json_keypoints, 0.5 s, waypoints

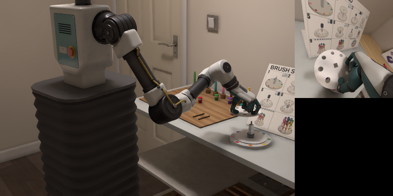R 441 -457 106, 5 4 -100, 52 -86 -1, 31, tips 16 16 109, 16 79 109, 6 45 63, -10 42 56, -22 42 51. Base. Camera -882 -1218 691, 67 67 -32, 70 -71 -3
{"arm": {"points": [435.4, -461.9, 225.8, 427.7, -435.3, 106.3, 453.9, -478.8, 105.7], "thumb": [16.0, 15.9, 109.4], "index": [15.6, 78.7, 109.4], "middle": [6.1, 44.7, 63.3], "ring": [-10.3, 42.1, 55.9], "little": [-21.9, 41.7, 51.2]}, "base": [0.0, 0.0, 0.000]}

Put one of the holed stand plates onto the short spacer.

{"arm": {"points": [395.6, -519.1, 216.3, 392.5, -496.8, 97.1, 411.2, -527.7, 96.3], "thumb": [16.6, 40.8, 99.8], "index": [19.9, 54.2, 99.1], "middle": [6.1, 44.7, 62.3], "ring": [-10.3, 43.0, 55.9], "little": [-21.4, 41.4, 51.5]}, "base": [0.2, 0.2, 0.000]}
